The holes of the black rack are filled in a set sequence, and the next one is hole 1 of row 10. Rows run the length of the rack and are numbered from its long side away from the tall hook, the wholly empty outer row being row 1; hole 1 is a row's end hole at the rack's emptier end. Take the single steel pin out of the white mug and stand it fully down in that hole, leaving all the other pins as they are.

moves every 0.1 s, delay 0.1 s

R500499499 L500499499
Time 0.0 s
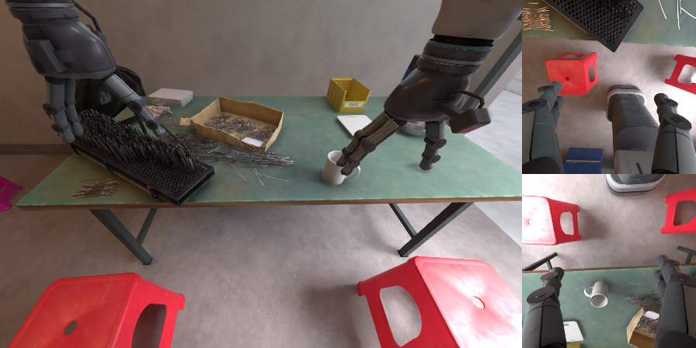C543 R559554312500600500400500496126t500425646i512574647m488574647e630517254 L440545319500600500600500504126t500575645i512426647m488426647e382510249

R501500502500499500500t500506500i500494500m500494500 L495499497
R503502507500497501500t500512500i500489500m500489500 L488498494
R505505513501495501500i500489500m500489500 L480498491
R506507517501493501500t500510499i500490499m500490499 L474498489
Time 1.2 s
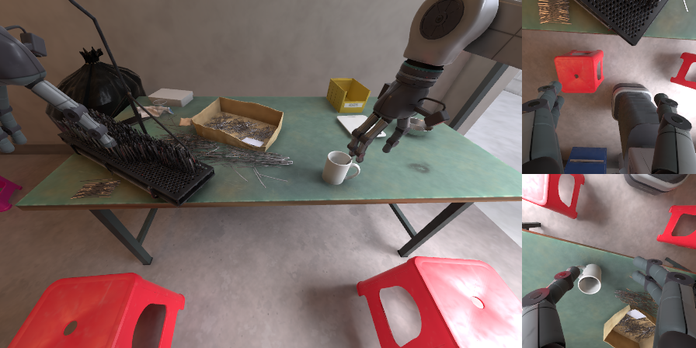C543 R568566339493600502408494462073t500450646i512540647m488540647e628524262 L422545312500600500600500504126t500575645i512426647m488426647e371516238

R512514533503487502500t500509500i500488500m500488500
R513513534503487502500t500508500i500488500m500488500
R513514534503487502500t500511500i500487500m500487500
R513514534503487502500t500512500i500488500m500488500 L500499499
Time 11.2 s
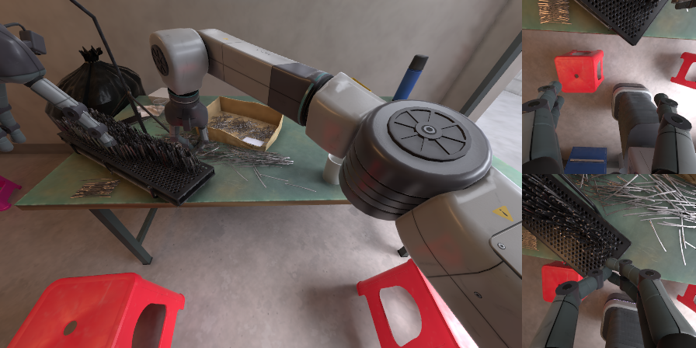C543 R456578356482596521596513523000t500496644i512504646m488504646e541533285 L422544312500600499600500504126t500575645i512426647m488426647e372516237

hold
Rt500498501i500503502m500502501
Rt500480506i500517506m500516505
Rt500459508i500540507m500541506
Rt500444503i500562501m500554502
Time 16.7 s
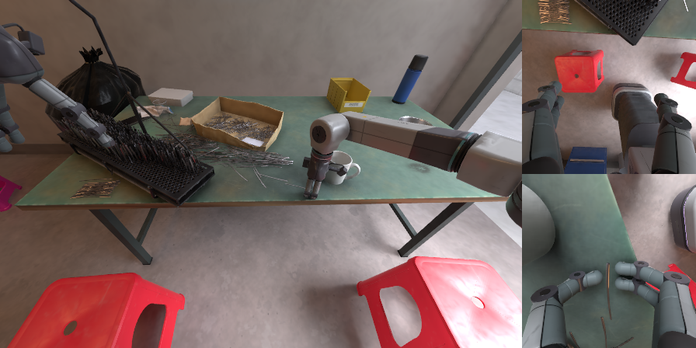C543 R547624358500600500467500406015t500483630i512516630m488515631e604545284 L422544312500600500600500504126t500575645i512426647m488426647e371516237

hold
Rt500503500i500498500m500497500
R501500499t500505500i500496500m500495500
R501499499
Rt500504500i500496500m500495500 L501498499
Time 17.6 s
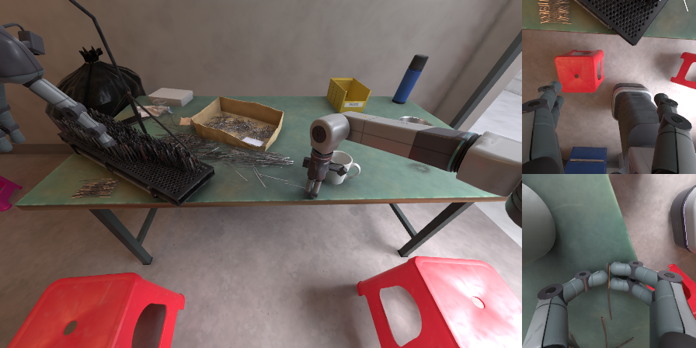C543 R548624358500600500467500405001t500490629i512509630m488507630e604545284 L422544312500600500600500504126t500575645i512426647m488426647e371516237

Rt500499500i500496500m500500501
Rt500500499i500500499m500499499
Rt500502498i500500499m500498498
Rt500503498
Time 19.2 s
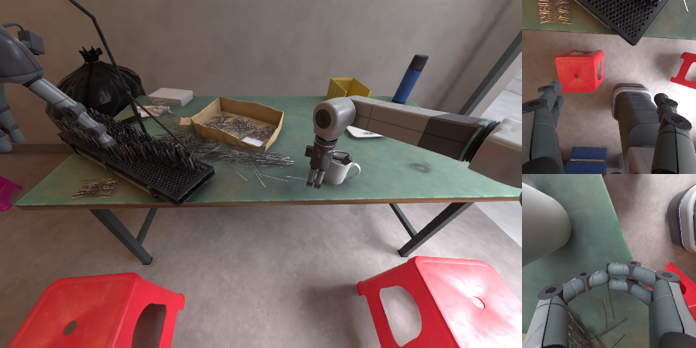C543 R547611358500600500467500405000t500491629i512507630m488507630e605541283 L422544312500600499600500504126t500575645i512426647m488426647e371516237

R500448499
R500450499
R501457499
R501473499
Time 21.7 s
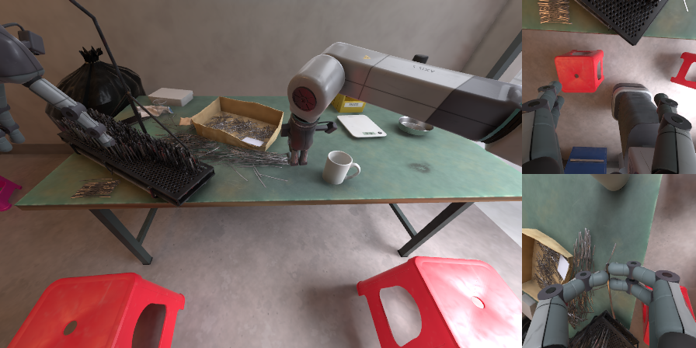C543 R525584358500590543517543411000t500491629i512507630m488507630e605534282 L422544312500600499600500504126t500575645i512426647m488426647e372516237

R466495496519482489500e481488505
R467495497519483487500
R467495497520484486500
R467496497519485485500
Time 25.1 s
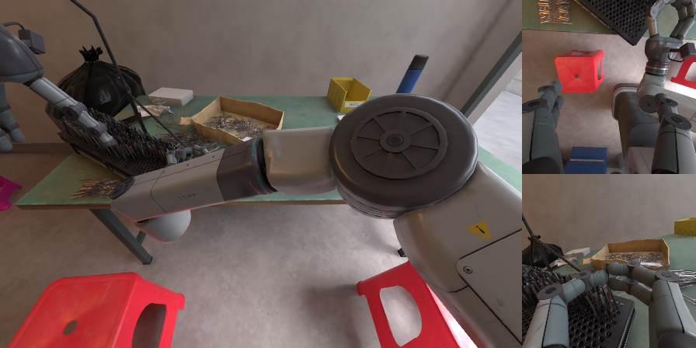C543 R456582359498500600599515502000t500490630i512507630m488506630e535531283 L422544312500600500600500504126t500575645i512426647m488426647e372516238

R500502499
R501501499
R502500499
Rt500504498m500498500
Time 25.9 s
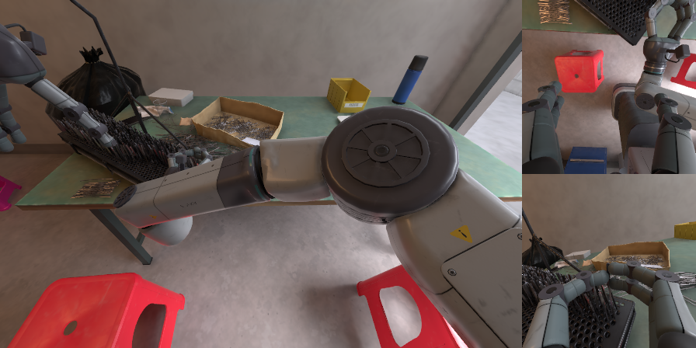C543 R455584360498496600599514502000t500491629i512507630m488507631e534534283 L422545312500600499600500504126t500575645i512426647m488426647e372516238

R500502500
R500505499
R501507499
R501510498
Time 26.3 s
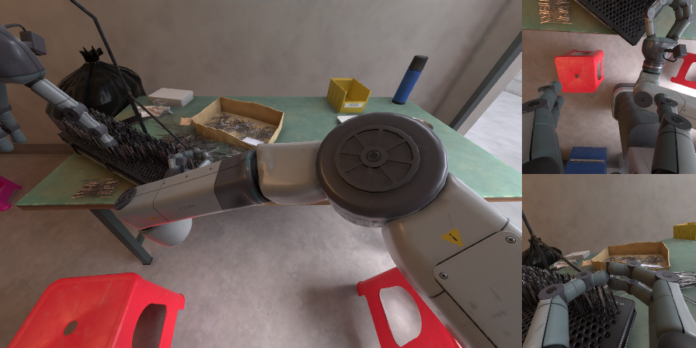C543 R455586360499495600599514502000t500491630i512507630m488507631e533535283 L422545312500600500600500504126t500575645i512426647m488426647e372516238

R501512499
R501514499
R502515498
R502513498
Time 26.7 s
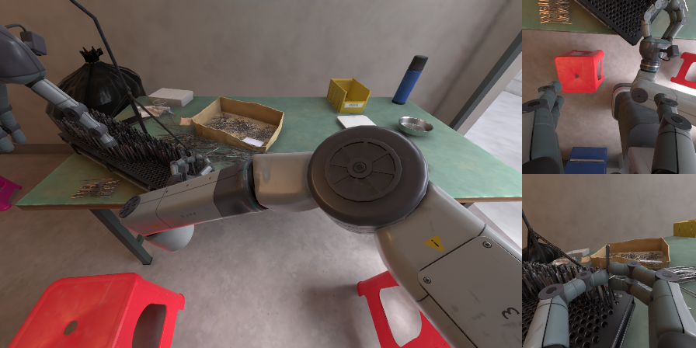C543 R455592360499495600599514501000t500491630i512507630m488506631e532539283 L422545312500600500600500504126t500575645i512426647m488426647e372516238

R501509498
R501505499
hold
hold
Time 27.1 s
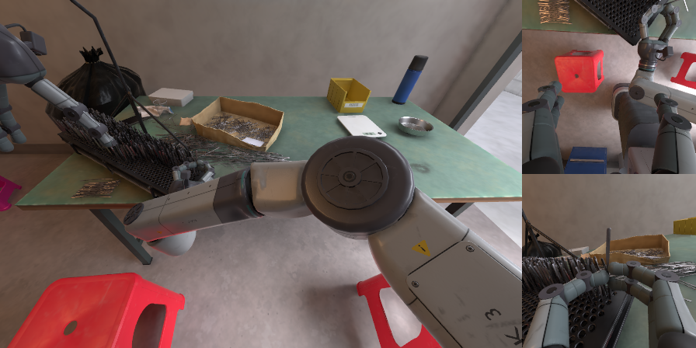C543 R455596360499495600599514501000t500491630i512507630m488506631e531542283 L422545312500600500600500504126t500575645i512426647m488426647e372516238

hold
R502495498
R502493498
R502492499499497499500
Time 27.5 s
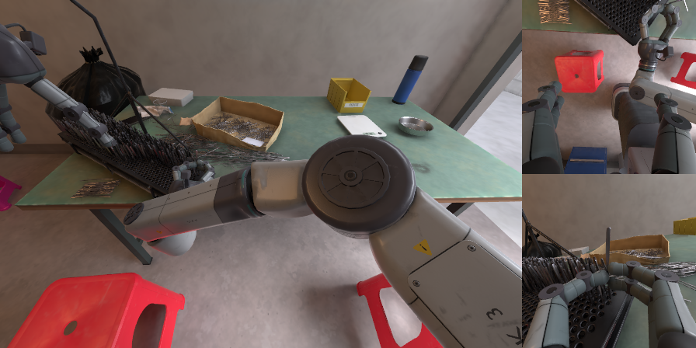C543 R456595359499495600599514502000t500491630i512507630m488506631e531542283 L422545312500600499600500504126t500575645i512426647m488426647e372516238

R502493500497494498500
R502494500495491498500
R500496499495489498500
R499497499495489498500
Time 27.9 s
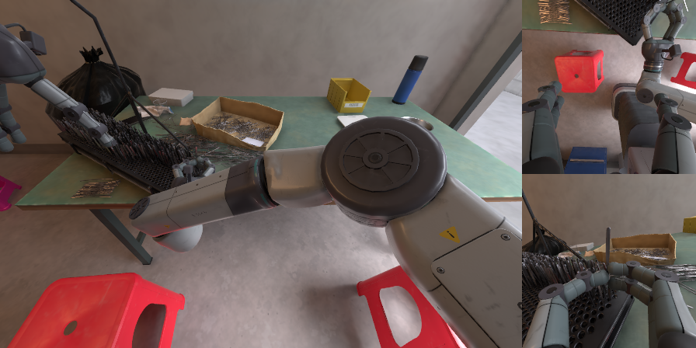C543 R456593360490500599599512510000t500491630i512507630m488506631e536537284 L422544312500600500600500504126t500575645i512426647m488426647e372516238

R499498500495489498500
R499499501495490498500
R499500501496492498500
R500501500498495499500
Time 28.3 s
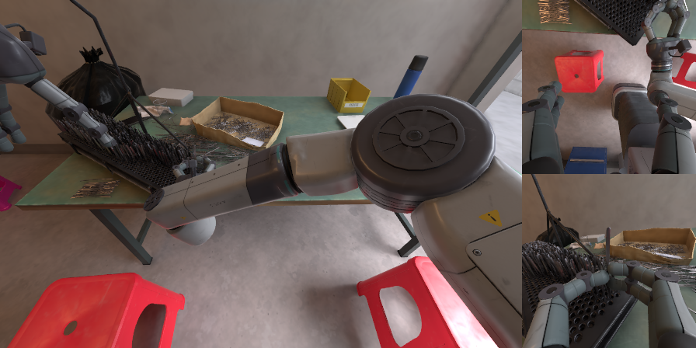C543 R454593360477506597597510523000t500491630i512507630m488506631e543532286 L422545312500600500600500504126t500575645i512426647m488426647e372516238

hold
R501500499
hold
hold
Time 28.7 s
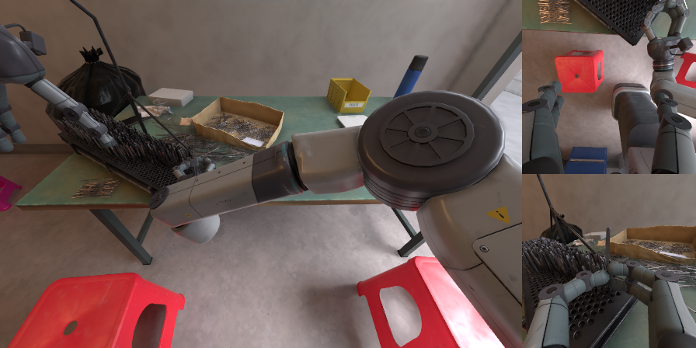C543 R454594360473508596596509527000t500491630i512507630m488506631e544532286 L422545312500600499600500504126t500575645i512426647m488426647e372516238

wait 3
R501499498
R501500498
hold
R501500499
R501500499
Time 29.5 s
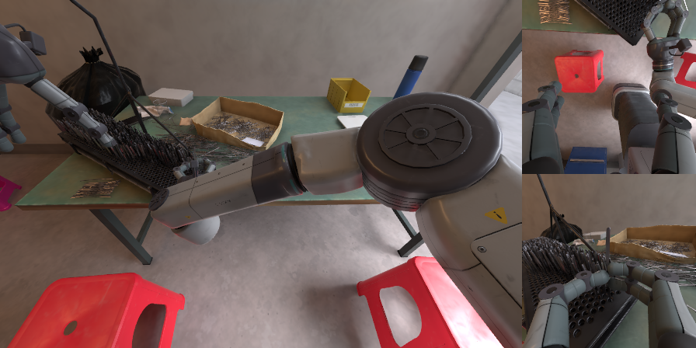C543 R454595360473508596596509527000t500491630i512507630m488506631e544532286 L422545312500600500600500504126t500575645i512426647m488426647e372516238

R501501499
hold
R502501499
R502501499
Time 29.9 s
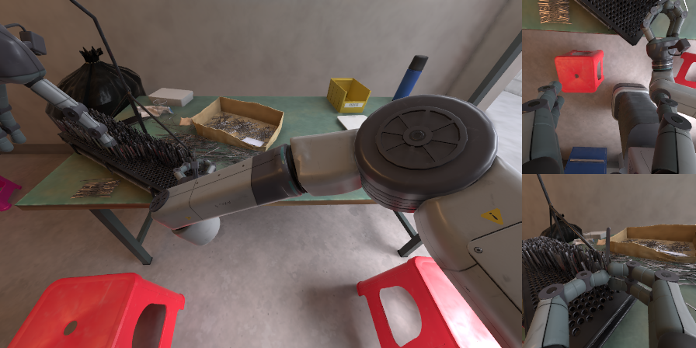C543 R454596360473508596596509527000t500491630i512507630m488506631e544533286 L422545312500600500600500504126t500575645i512426647m488426647e372516238

R501502499
R501501499
R501500499
hold
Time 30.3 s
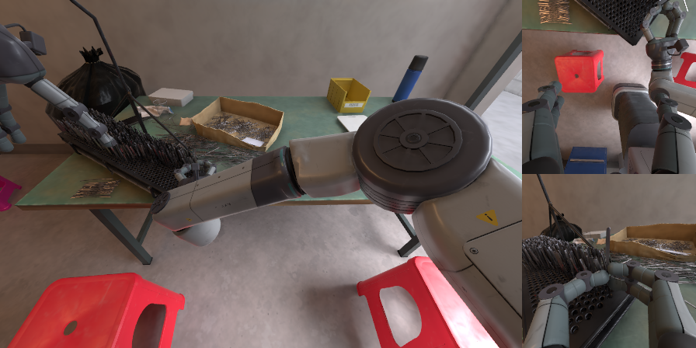C543 R454597360473508596596509527000t500491630i512507630m488506631e544533287 L422545312500600500600500504126t500575645i512426647m488426647e372516238

hold
R500500499
R500502499
R500503499
R501503500
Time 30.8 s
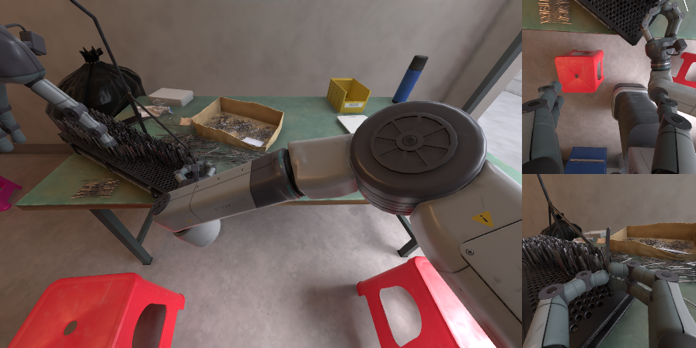C543 R454598360473508596596509527000t500491630i512507630m488506631e543534287 L422545312500600500600500504126t500575645i512426647m488426647e372516238

R501503499
R501503499e495503499
R501503499e494501498
R501502499
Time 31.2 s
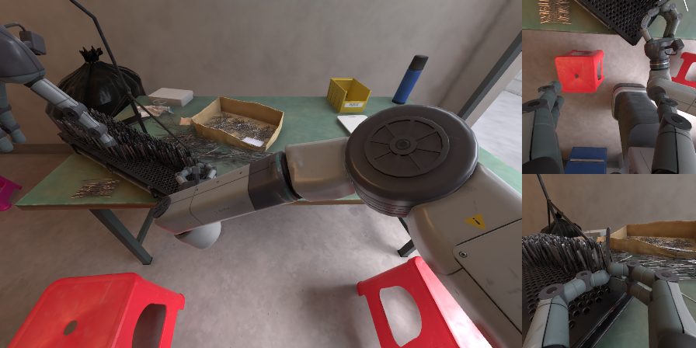C543 R454600360472508596596509527000t500491630i512507630m488506631e542535286 L422544312500600499600500504126t500575645i512426647m488426647e372516238

R501502499
R501503499
R501503499
R501502499
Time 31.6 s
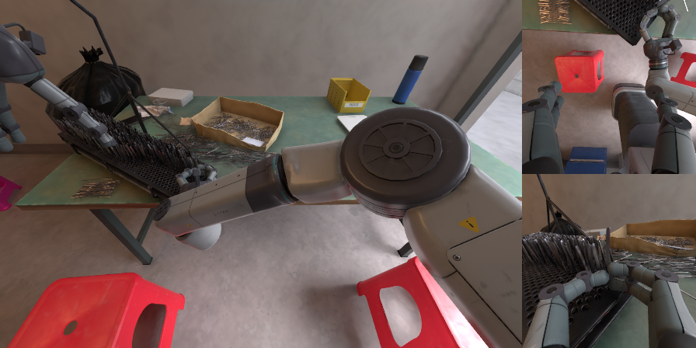C543 R454602360473508596596509527000t500491630i512507630m488506631e541535286 L422544312500600500600500504126t500575645i512426647m488426647e372516238

hold
hold
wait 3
R500498499
hold
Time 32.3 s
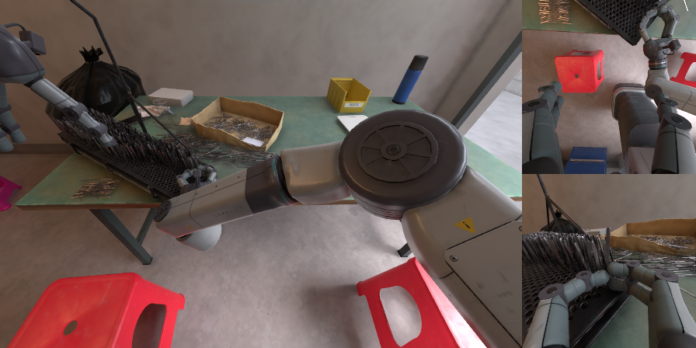C543 R454603360473508596596509527000t500491630i512507630m488506631e541536286 L422544312500600500600500504126t500575645i512426647m488426647e372516238

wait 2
Rt500502499i500499500m500498499
Rt500499500i500499500m500499500
Ri500501500m500501500
Rt500498500i500502500m500502500
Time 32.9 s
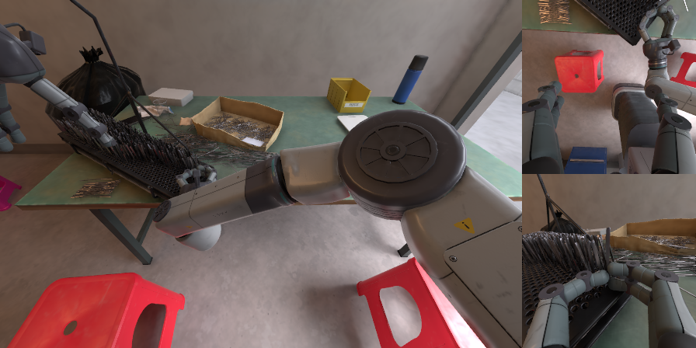C543 R454603360473508596596509527000t500491630i512507630m488506631e541536286 L422544312500600500600500504126t500575645i512426647m488426647e372516238

Rt500497500i500504500m500505500
Rt500493500i500508500m500509500
Rt500495500
Rt500496500
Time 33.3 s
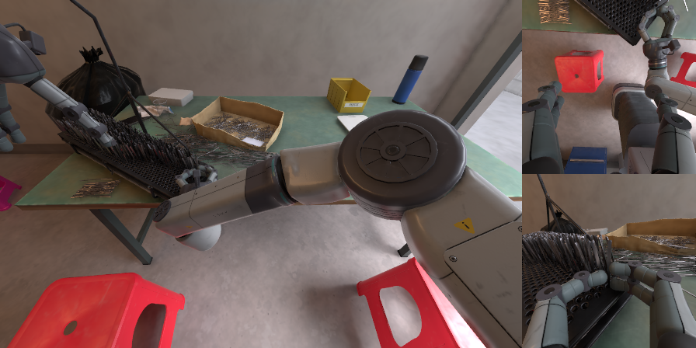C543 R454603360473508596596509527005t500488630i512510630m488510631e541536286 L422544312500600500600500504126t500575645i512426647m488426647e372516238

Ri500502501
hold
R502497496
R504495490e500496499
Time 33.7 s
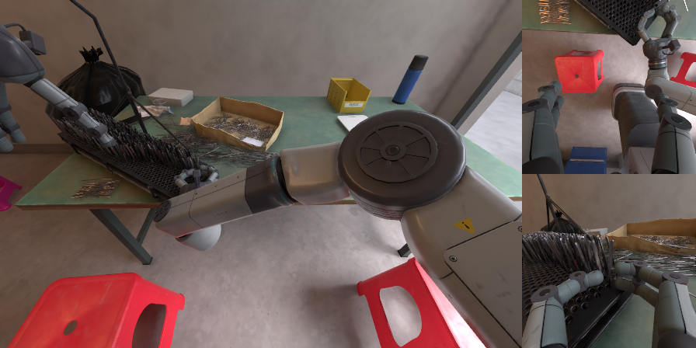C543 R454603360473508596596509527014t500484630i512515631m488515631e541536286 L422544312500600500600500504126t500575645i512426647m488426647e372516238

R506490484e502489498
R509484479
R512476474
R516468471
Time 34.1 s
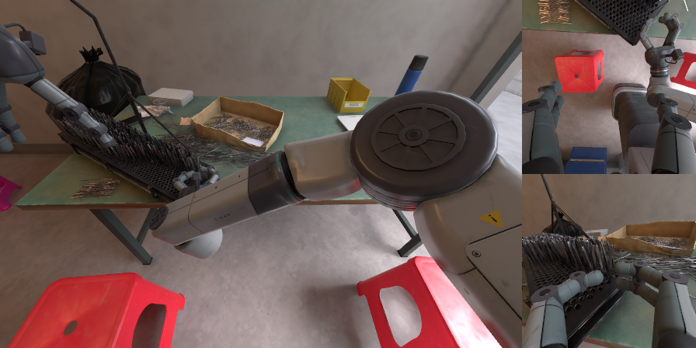C543 R456598353472508596596509527014t500484630i512515631m488515631e542531285 L422544312500600499600500504126t500575645i512426647m488426647e372516238

R516466472
R515467475
R513473479
R510479484
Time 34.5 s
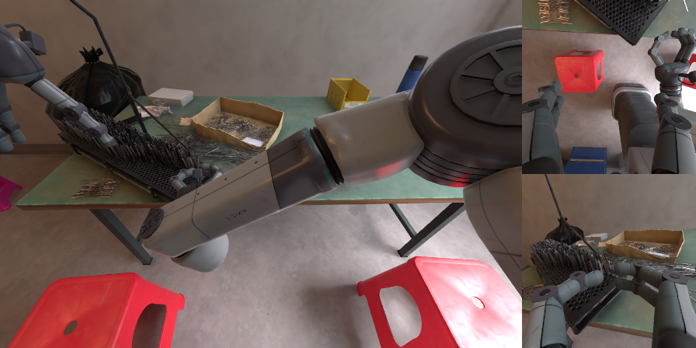C543 R462585342472508596596510527014t500484630i512515631m488515631e550520284 L422544312500600500600500504126t500575645i512426647m488426647e372516238

R506487490
R503493495
hold
hold
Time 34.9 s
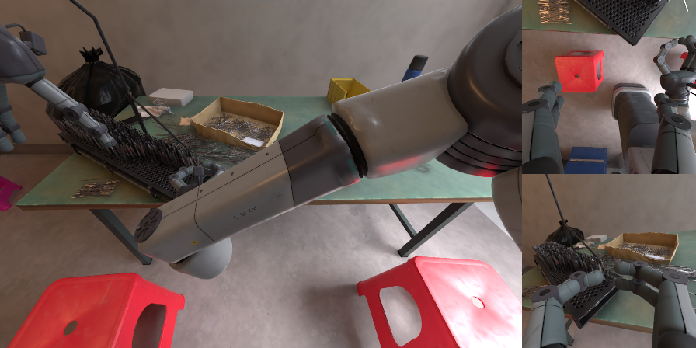C543 R464581339473508596596509527014t500484630i512515631m488515631e553515282 L422545312500600499600500504126t500575645i512426647m488426647e372516238

hold
hold
hold
hold
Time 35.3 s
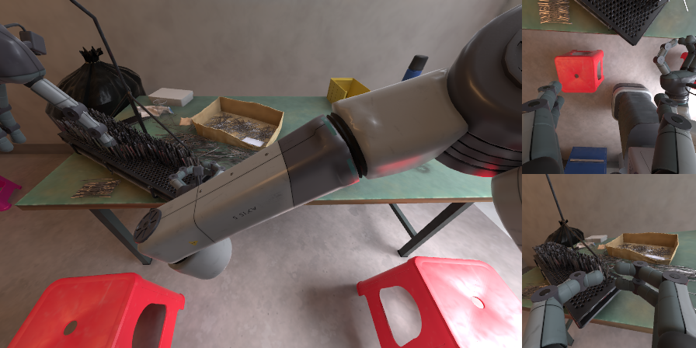C543 R464581339473508596596509527014t500484630i512515631m488515631e553515282 L422544312500600500600500504126t500575645i512426647m488426647e372516238

hold
hold
hold
hold
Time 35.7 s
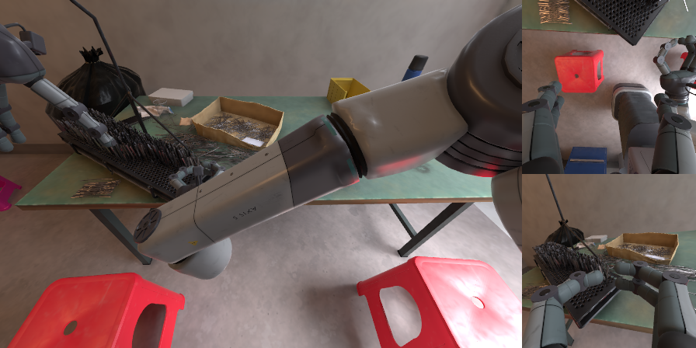C543 R464581339473508596596509527014t500484630i512515631m488515631e553515282 L422544312500600500600500504126t500575645i512426647m488426647e372516238

done
